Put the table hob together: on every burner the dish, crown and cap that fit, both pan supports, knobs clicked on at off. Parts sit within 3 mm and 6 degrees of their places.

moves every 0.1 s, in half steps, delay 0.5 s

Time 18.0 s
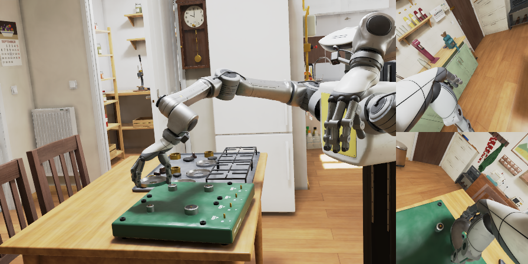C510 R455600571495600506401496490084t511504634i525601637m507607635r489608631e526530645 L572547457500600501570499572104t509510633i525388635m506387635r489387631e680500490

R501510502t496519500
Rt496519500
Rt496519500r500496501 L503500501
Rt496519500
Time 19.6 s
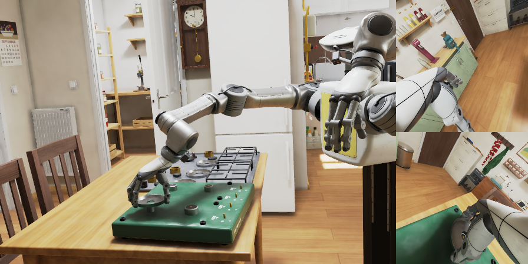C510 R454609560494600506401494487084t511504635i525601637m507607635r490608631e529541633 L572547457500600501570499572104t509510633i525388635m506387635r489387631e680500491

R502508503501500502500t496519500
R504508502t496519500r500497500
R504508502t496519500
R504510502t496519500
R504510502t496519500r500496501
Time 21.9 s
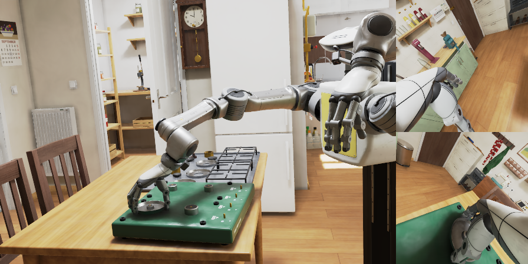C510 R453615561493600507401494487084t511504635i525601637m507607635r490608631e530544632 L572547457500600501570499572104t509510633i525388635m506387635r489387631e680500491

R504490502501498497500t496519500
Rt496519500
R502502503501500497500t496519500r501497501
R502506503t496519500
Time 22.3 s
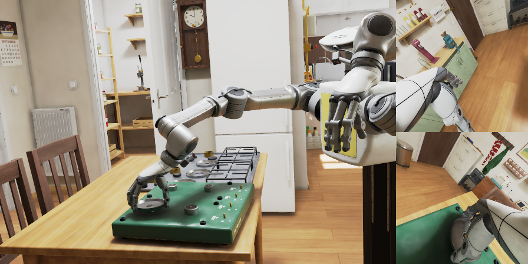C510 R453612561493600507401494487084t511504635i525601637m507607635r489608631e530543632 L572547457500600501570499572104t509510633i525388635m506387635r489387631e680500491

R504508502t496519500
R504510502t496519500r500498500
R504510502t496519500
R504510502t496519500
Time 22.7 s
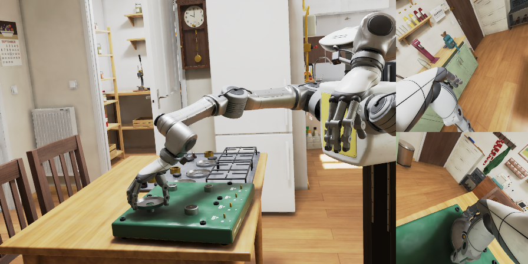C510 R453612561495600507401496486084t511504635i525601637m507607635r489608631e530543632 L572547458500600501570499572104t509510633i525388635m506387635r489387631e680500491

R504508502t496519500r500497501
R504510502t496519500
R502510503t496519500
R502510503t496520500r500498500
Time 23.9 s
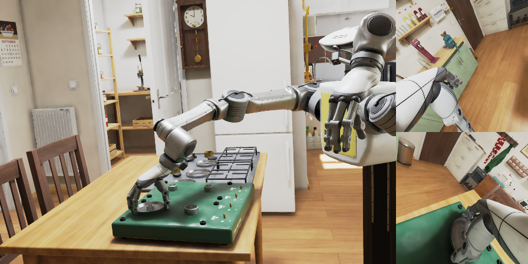C510 R453616561496600508401497486084t511504635i525601637m507607635r489608631e530546631 L572547457500600501570499572104t509510633i525388635m506387635r489387631e680500491

R502502503t496519500r500497501
Rt496520500
Rt496520500m500493500
R504504502t496520500r500498500
R504502502t496520500
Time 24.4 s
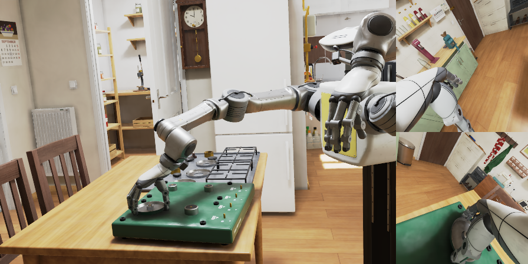C510 R453616561495600507401496486084t511504635i525601637m507607635r490608631e530546631 L572547457500600501570499572104t509510633i525388635m506387635r489387631e680500491

R503500501t496520500
R501500502t496519500m500492500r500497500
R502498503t496520499
R505496504t496520499
R505498504t496520499r501496501
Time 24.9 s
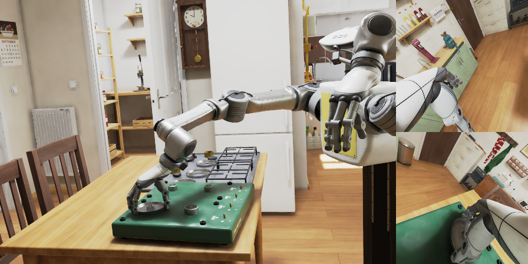C510 R453616561496600507401497486084t511504635i525601637m507607635r489608631e530546631 L572547457500600501570499572104t509510633i525388635m506387635r489387631e680500491

R505496504t496519500
R506494501t496519500
R506498501t496519500r500497501
R506502501t496520500
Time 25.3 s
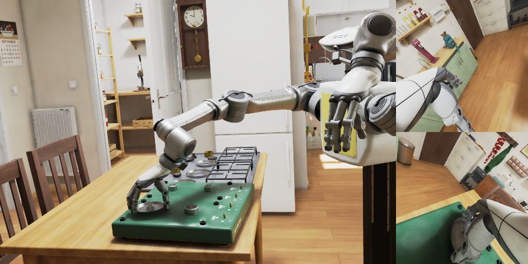C510 R453616561496600507401497486084t511504635i525601637m507607635r489608631e530546631 L572547457500600501570499572104t509510633i525388635m506387635r489387631e680500491

R504504502t496520500
R504506502t496520500r500498500
Rt496520500
R502504503t496520500
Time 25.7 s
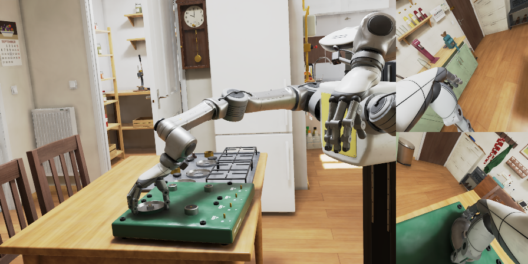C510 R453615561495600507401496486084t511504635i525601637m507607635r490608631e530545631 L572547457500600501570499572104t509510633i525388635m506387635r489387631e680500491

R502502499t496519500r500497501
R503500498t496520499
Rt496521499i500492500
R500498500t496520499
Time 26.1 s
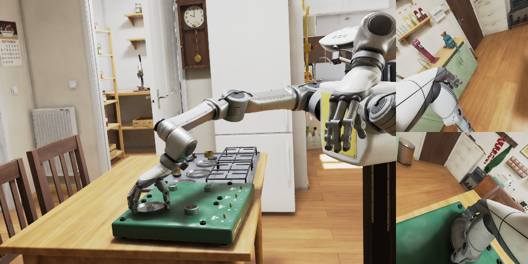C510 R453616561496600507401497486084t511504635i525601637m507607635r490608631e530546631 L572547458500600501570499572104t509510633i525388635m506387635r489387631e680500491

Rt496520500r501498500
R502496499t496520500
R501494502t496521499i499493500m499489500r501497500
R500496504t496521499r501496501
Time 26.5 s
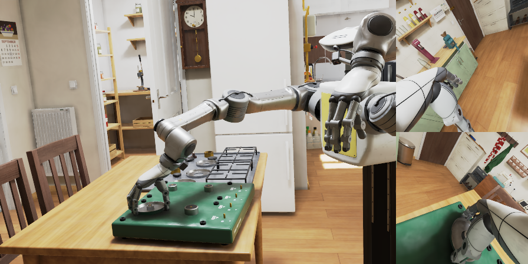C510 R453616560496600508401497486084t511504635i525601637m507607635r489608631e530546630 L572547458500600501570499572104t509510633i525388635m506387635r489387631e680500491

R501500506t496521498i499496500r501495501
R503502505t496521498
R503504505t496520499r501496501
Rt496520499
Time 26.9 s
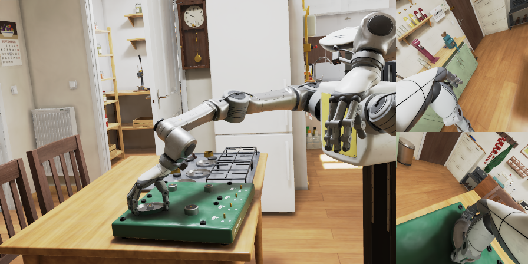C510 R453616560496600508401497486079t511506635i526596636m507606635r489609631e531547630 L572547457500600501570499572104t509510633i525388635m506387635r489387631e680500491

R503506505t496520499
R501504506t496520499
R501502509t496520499
Rt496520499
R500502504t496520499
R502502503t496520499
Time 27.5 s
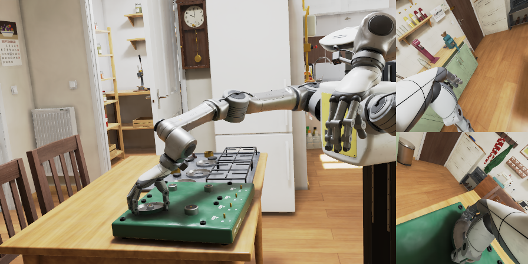C510 R453616560495600507401497486079t511506634i526596636m507605635r489609631e531547630 L572547457500600501570499572104t509510633i525388635m506387635r489387631e680500491

Rt496520499m500490499
Rt496520499
Rt496520499
R501500506t496520499
R502500511t496520499
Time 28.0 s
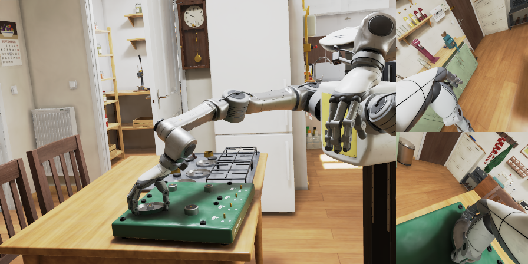C510 R453616560495600508401497486079t511506634i526596636m507605635r489609631e531547630 L572547457500600501570499572104t509510633i525388635m506387635r489387631e680500491

R500498512t496520499
R500496512t496520499i498495500r501496500
R504496507t496520499
R503500505t496520499
R503502505t496520499r501495501
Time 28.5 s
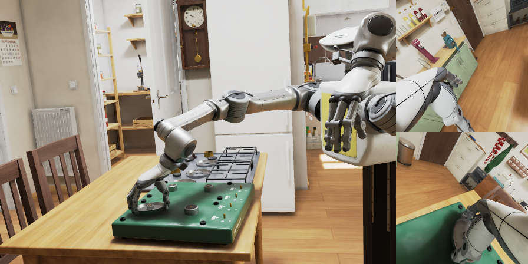C510 R453616560495600507401497486079t511506634i526596636m507606635r489609631e530546630 L572547457500600501570499572104t509510633i525388635m506387635r489387631e680500491

R501504506t496520499
R501506506t496520499
Rt496520499
R503502508t496520499
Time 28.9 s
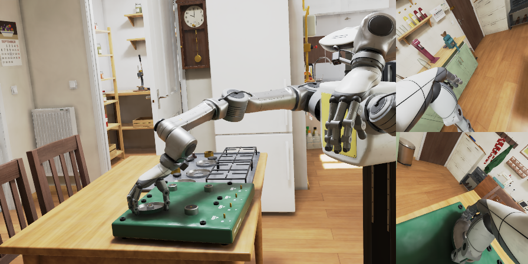C510 R453616560495600507401496486079t511506634i525596636m507606635r490609631e530546631 L572547457500600501570499572104t509510633i525388635m506387635r489387631e680500491

R503500508t496520499
R503502505t496519499
R502502503t496519499
R502504503t496520499
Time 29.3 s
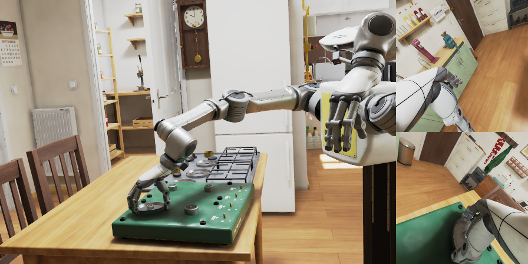C510 R453616560495600507401496486079t511506634i525596636m507606635r490609631e530546631 L572547457500600501570499572104t509510633i525388635m506387635r489387631e680500491

Rt496520499
R503504505t496520499
R503502505t496520499
R504502507t496520499
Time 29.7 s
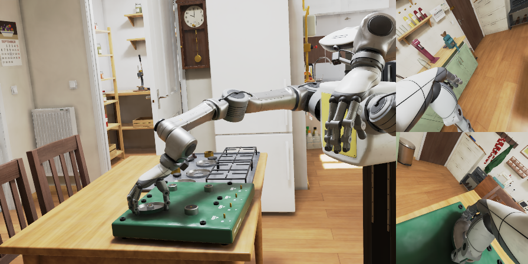C510 R453616560495600508401496486079t511506634i525596636m507606635r490609631e530546631 L572547457500600501570499572104t509510633i525388635m506387635r489387631e680500491

R505500508t496520499r502495501
R505498504t496519499
R502498503t496519499
R501500502t496519499r501495501
R502502503t496519499
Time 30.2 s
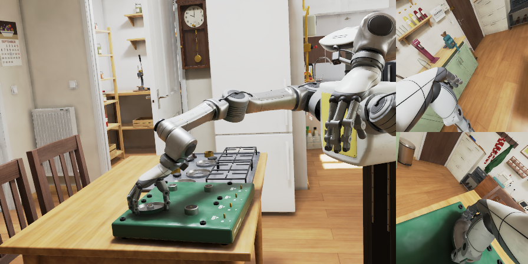C510 R453616560495600508401497486079t511506634i525596636m507606635r490609631e530546630 L572547457500600501570499572104t509510633i525388635m506387635r489387631e680500491

R502504503t496519499
Rt496519499
R505504504t496519499
R504502502t496519499
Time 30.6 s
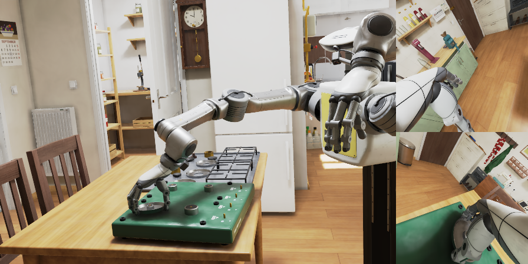C510 R453616560495600508401496486079t511506634i525596636m507606635r490610631e530546630 L572547457500600501570499572104t509510633i525388635m506387635r489387631e680500491

R501500502t496519499
Rt496519499
R503498501t496519499
R500498500t496519499
Rt496519499
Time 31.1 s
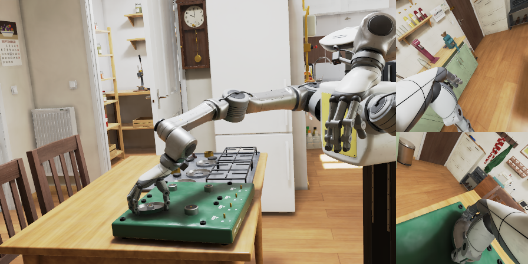C510 R453616560496600508401497486079t511506634i525596636m507606635r490610631e530546630 L572547457500600501570499572104t509510633i525388635m506387635r489387631e680500491

R499494503t496520499m500490500
R500496504t497520499
R502500503t497521499i499496500m500491500r501496500
R504502502t497521499
R504504502t497521499
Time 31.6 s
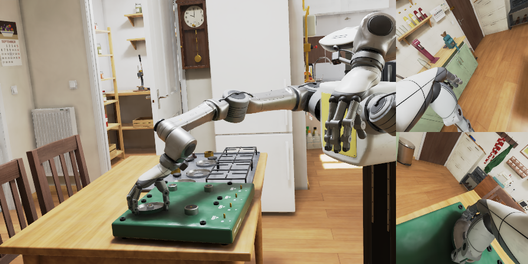C510 R453616560495600508401497486079t511506634i525596636m507606635r490609631e531547630 L572547457500600501570499572104t509510633i525388635m506387635r489387631e680500491

R504506502t497521499r501495501
Rt497520499
Rt497520499
R500504504t497520499
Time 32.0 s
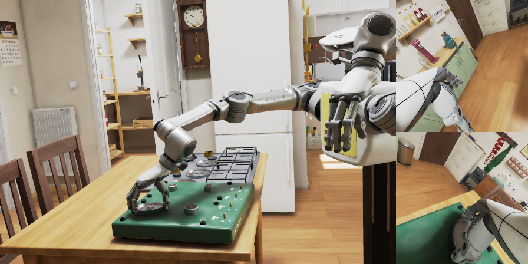C510 R453616560495600508401496486079t511505634i525595636m507605635r490609631e531547630 L572547457500600501570499572104t509510633i525388635m506387635r489387631e680500491

R499500506t497520499
Rt497520499
R498498508t497521499
R500498507t497521500
R502498503t497521500
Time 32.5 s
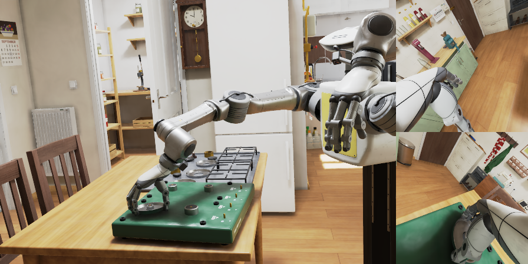C510 R453616560496600508401497486079t511506634i525596636m507605635r490609631e531547629 L572547457500600501570499572104t509510633i525388635m506387635r489387631e680500490

R502500503t497521499r501496500
R502502503t497521499
R503504505t497521499
Rt497521499r501495501
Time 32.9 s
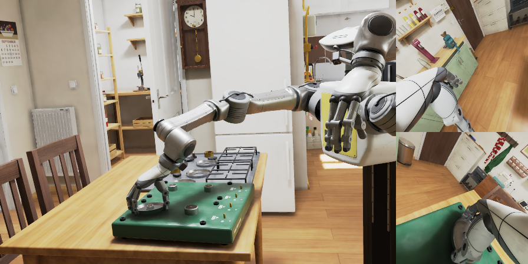C510 R453616560496600508401497486079t511505634i525595636m507605635r490608631e531547629 L572547457500600501570499572104t509510633i525388635m506387635r489387631e680500490

R500500507t497521499
R501500506t497521499
R503500505t497521499
R502502503t497521499
R502504503t497520499
Rt497521499
Rt497520499
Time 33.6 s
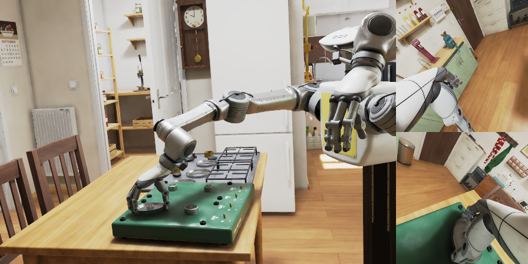C510 R453616560496600508401497486079t511505634i525596636m507605635r490609630e531547630 L572547457500600501570499572104t509510633i525388635m506387635r489387631e680500491

R503502508t497520499
R502500511t497521499
R500498512t497520499i499496501
R500496512t497520499
R501498506t497520499
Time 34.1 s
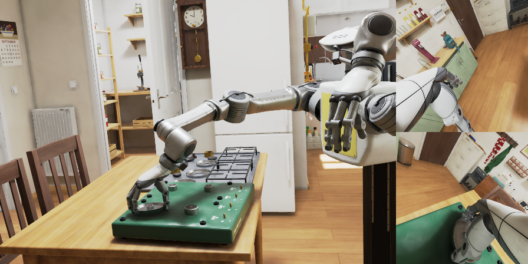C510 R453616560496600508401497486079t511506634i525596636m507605635r490609630e531547630 L572547457500600501570499572104t509510633i525388635m506387635r489387631e680500491

R502500503t497520499
R503502505t497520499
Rt497520499
R501504506t497520499
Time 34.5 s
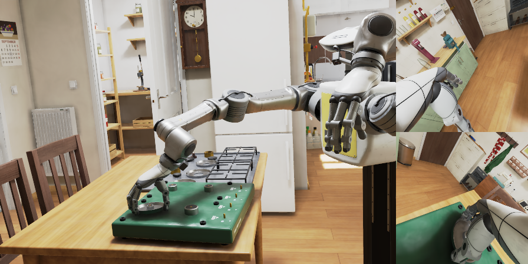C510 R453616560496600507401497486079t511506634i525596636m508605635r490609630e530546631 L572547457500600501569499572104t509510633i525388635m506387635r489387631e680500491

Rt497520499
R504500510t497520499
R504500507t497520499
R502502503t497520499
Rt497520499
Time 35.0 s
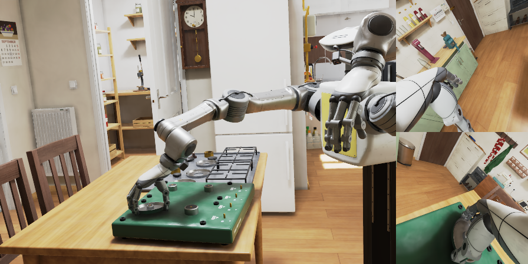C510 R453616560495600507401496486079t511506634i525596636m508605635r490609630e530546630 L572547457500600501570499572104t509510633i525388635m506387635r489387631e680500491

R502504503t497520499
Rt497520499
R503504505t497520499
R504502507t497520499
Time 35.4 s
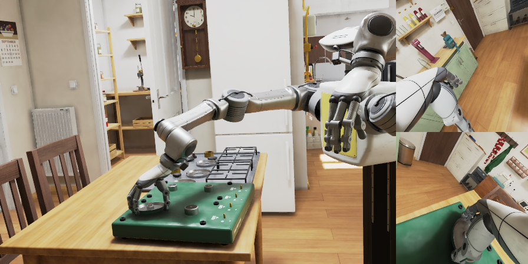C510 R453616560495600508401496486079t511506634i525596637m508606635r490609630e530546630 L572547457500600501570499572104t509510633i525388635m506387635r489387631e680500491

R504502510t497520499
R505500511t497519499
R505498508t497519499
R502498503t497519499m499489500
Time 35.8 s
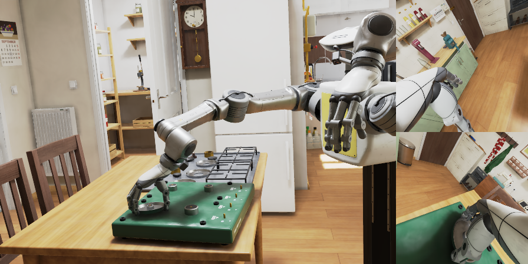C510 R453616560496600508401497486079t511506634i525596637m508605635r490609630e531546630 L572547457500600501570499572104t509510633i525388635m506387635r489387631e680500491

R502500503t497518499
R502502503t497519499
R502504503t497519499
R503504505t497519499
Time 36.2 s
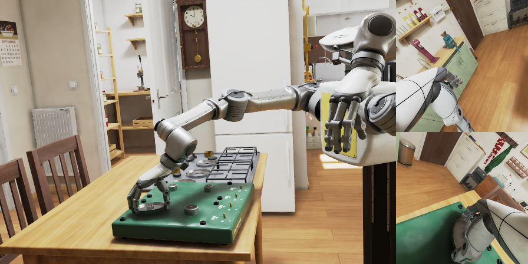C510 R454616560495600507401496486079t511507634i526597636m508606635r490609630e530546631 L572547457500600501569499572104t509510633i525388635m506387635r489387631e680500491

R504504507t497519499
R504502507t497519499
R503500505t497519499
R502502503t497519500
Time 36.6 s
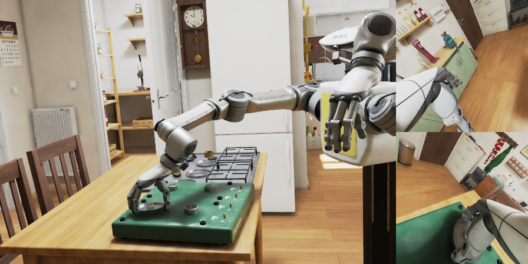C510 R453616560495600508401496486079t511506634i525597636m507606635r490609630e530546631 L572547457500600501570499572104t509510633i525388635m506387635r489387631e680500491

Rt497519500
R504504502t497519499
Rt497519499
R505504504t497519499
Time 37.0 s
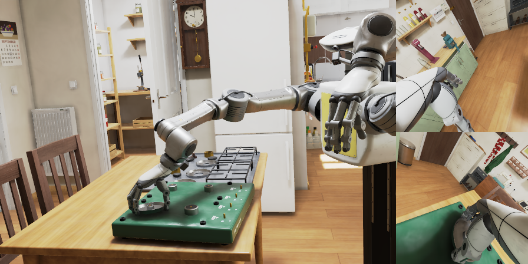C510 R453616560495600508401497486079t511507634i525597636m507606635r490609630e530546631 L572547457500600501570499572104t509510633i525388635m506387635r489387631e680500491

R505502504t497519499
R508502505t497519499
R508500505t497519499
R504498502t497518499
R503500501t497518499i499494500
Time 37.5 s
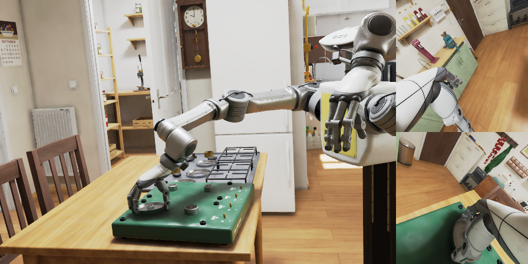C510 R453616560495600508401497486079t511506634i525597636m507606635r490609630e530546631 L572547457500600501570499572104t509510633i525388635m506387635r489387631e680500491

Rt497518499
R504502502t497518499
R504504502t497518499
Rt497519499
